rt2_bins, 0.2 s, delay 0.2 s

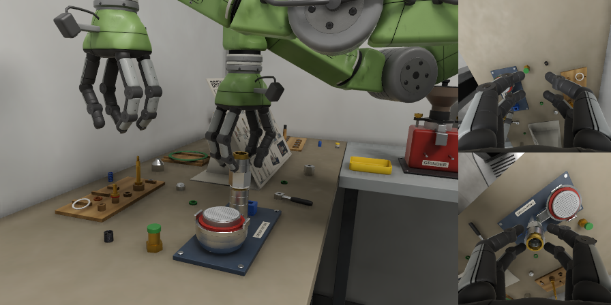R 399 154 135, -1 0 -100, 30 95 0, 36, tips 18 -24 147, 18 28 147, -18 24 146, -18 -24 147. L 495 332 211, 0 0 -100, 100 5 0, 32, tips 18 24 146, 18 -24 147, -18 -24 146, -18 24 147. Base. Camera 63 663 287, 56 -79 -22, -81 -58 3

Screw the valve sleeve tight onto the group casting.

0 128 128 126 128 128 211 191 128 128 128 128 128 128 128 128 128 128 128 128 128 128 128 128 128 128 191 128 128 128 128 128 128 128 128 128 128 128 128 128 128 128
